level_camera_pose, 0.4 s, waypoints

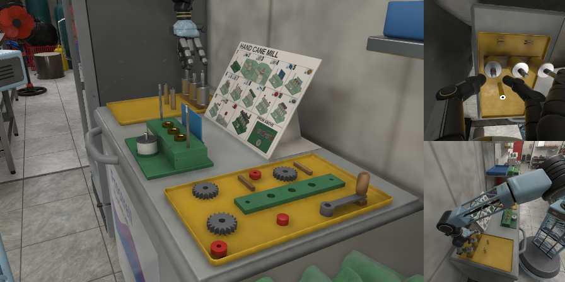R -108 273 1462, 2 100 -8, 44 -8 -90, 34, tips 0 -30 176, 30 125 157, 0 28 178, -30 124 157. Base. Camera 1286, 0 39 92, 100 0 0
R473568616502600492544492410034t500500500i500500500m500500500r500500500 B500500500

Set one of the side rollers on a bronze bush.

R473574616503600493544492410026t500504500i500500499m500497500r500501500
